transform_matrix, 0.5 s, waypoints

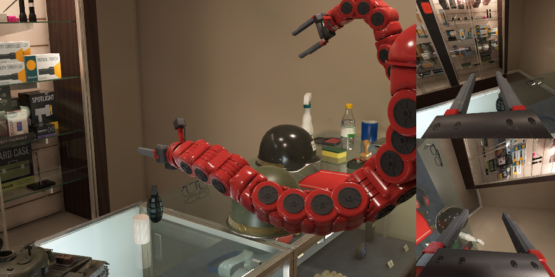R 732 -424 1486, 86 -7 -51, 47 -28 84, 80. L 837 218 1223, 96 -26 -10, -26 -97 -2, 48. Camera -171 1182 1577, 62 -75 -23, -77 -63 -2
right matrix: 0.202 0.470 0.859 0.732 0.958 -0.278 -0.073 -0.424 0.204 0.838 -0.506 1.486; gripper: 0.080
left matrix: 0.093 -0.261 0.961 0.837 -0.046 -0.965 -0.258 0.218 0.995 -0.020 -0.101 1.223; gripper: 0.048

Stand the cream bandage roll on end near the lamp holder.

right matrix: 0.201 0.470 0.860 0.732 0.958 -0.277 -0.072 -0.424 0.204 0.838 -0.506 1.486
left matrix: 0.117 -0.185 0.976 0.790 -0.040 -0.982 -0.182 0.268 0.992 -0.018 -0.122 1.091; gripper: 0.076
